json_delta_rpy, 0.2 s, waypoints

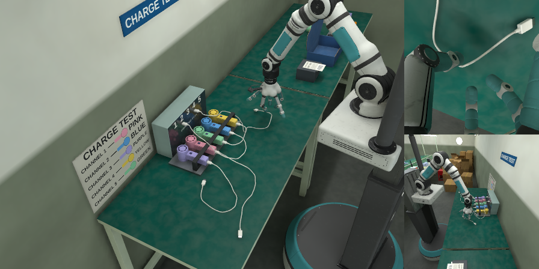R 537 -50 87, -3 0 -100, -10 -100 0, 42, tips 0 -30 147, 112 -36 130, 17 23 147, -17 24 146, -113 -36 129. Base. Camera -248 1257 1218, 53 -54 -65, -75 -65 -7

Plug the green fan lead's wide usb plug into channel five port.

{"arm": {"position": {"x": 9.6, "y": 2.4, "z": 0.2}, "rotation": {"roll": 1.0, "pitch": 0.5, "yaw": 22.1}, "thumb": {"thumb_x": 0.0, "thumb_y": 0.2, "thumb_z": -0.1}, "index": {"index_x": 1.1, "index_y": -0.3, "index_z": -0.7}, "middle": {"middle_x": 0.1, "middle_y": 0.3, "middle_z": 0.1}, "ring": {"ring_x": 0.0, "ring_y": 0.4, "ring_z": 0.3}, "little": {"little_x": 0.7, "little_y": -0.6, "little_z": -0.4}}}
